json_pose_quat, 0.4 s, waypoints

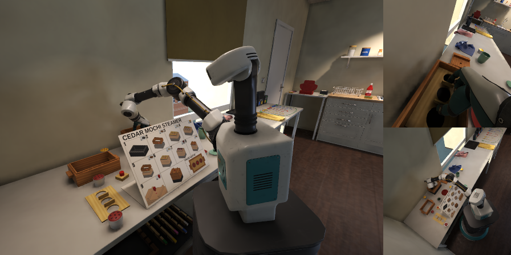R 458 -629 988, 22 -26 -94, -77 -64 0, 41, tips 15 7 125, 15 82 126, 6 45 63, -10 43 56, -22 42 51. Base. Camera 261 465 1399, -12 -93 -34, -99 12 1
{"arm": {"position": [0.458, -0.629, 0.988], "rotation": [0.072, 0.892, -0.419, 0.155], "gripper": 0.041, "thumb": [0.015, 0.007, 0.125], "index": [0.015, 0.082, 0.126], "middle": [0.006, 0.045, 0.063], "ring": [-0.010, 0.043, 0.056], "little": [-0.022, 0.042, 0.051]}, "base": [0.000, 0.000, 0.000]}

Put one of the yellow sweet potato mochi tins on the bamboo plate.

{"arm": {"position": [0.457, -0.630, 0.988], "gripper": 0.053, "thumb": [0.015, 0.000, 0.125], "index": [0.015, 0.093, 0.126], "middle": [0.006, 0.044, 0.072], "ring": [-0.010, 0.040, 0.061], "little": [-0.021, 0.039, 0.055]}}
